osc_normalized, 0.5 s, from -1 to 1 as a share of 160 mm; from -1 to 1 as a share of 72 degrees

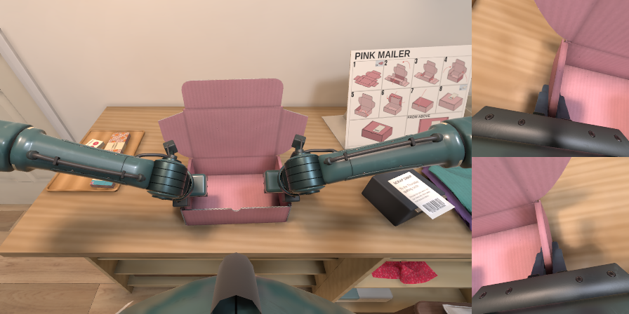R 476 -119 35, 53 1 -85, 3 -100 1, 9. L 468 121 25, 52 0 -86, 3 -100 1, 9. Base. Head 0 45. Camera 111 0 505, 71 0 -70, 0 -100 0

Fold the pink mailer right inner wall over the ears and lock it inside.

[0.001, -0.002, -0.051, 0.000, -0.003, -0.003, 0.86, -0.002, 0.001, 0.000, 0.003, 0.000, 0.003, 0.99, 0.000, 0.000, 0.000, 0.000, 0.000]
